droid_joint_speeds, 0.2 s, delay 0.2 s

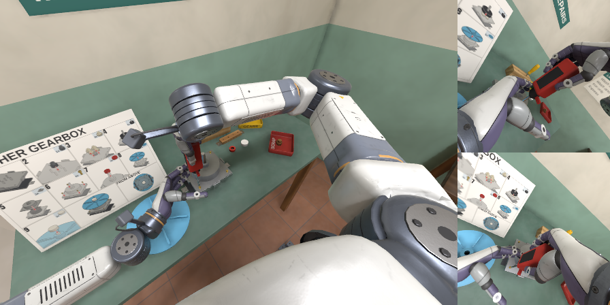R joints 87 37 -77 132 59 -102 88, 447 -85 244, -1 0 -100, 100 -1 -1, 36, tips 14 21 124, 21 71 126, 4 72 125, -12 72 122, -28 68 109. L joints 42 39 -86 121 129 27 7, 414 -86 169, -4 -100 0, -100 4 0, 96, tips 15 12 123, 21 -107 124, 4 -106 125, -13 -107 122, -28 -104 102. Torso joints 691. Base. Head -28 48. Camera 120 -37 600, 59 -31 -74, -47 -88 0

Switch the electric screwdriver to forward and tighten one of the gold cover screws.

[0.01, -0.01, 0.00, 0.01, 0.00, -0.02, 0.02, 0.78, 0.000, 0.000, 0.000, 0.000, 0.000, 0.000, 0.000, 0.000, 0.000, 0.000, 0.000, 0.000, 0.000, 0.000, 0.000, -0.21, 0.37, 0.30, 0.07, -0.37, -0.34, 0.38, 0.00, 0.000, 0.000, 0.000, 0.000, -0.006, 0.000, 0.000, 0.000, 0.000, 0.000, 0.000, 0.000, 0.000, 0.000, 0.000, 0.000, 0.000, 0.000, 0.00, 0.00, 0.00]
